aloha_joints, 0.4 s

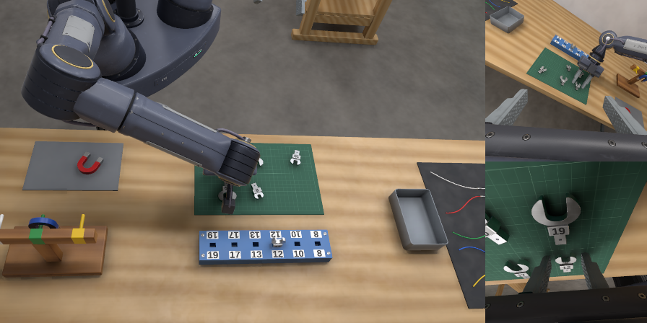R joints 35 56 42 83 148 -75 67, 469 -193 20, -33 39 -86, -76 -65 0, 43. L joints -15 -11 -5 130 40 28 127, 383 85 274, 52 -65 -56, -55 -75 36, 110. Torso joints 521. Camera 714 -632 806, -23 50 -83, 80 58 13
[-0.268, -0.185, -0.089, 2.277, 0.705, 0.489, 2.223, 1.00, 0.603, 0.985, 0.741, 1.445, 2.591, -1.301, 1.170, 0.39, 0.521]

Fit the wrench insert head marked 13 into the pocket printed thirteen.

[-0.269, -0.184, -0.092, 2.279, 0.709, 0.487, 2.218, 1.00, 0.622, 0.983, 0.789, 1.449, 2.569, -1.326, 1.191, 0.40, 0.522]
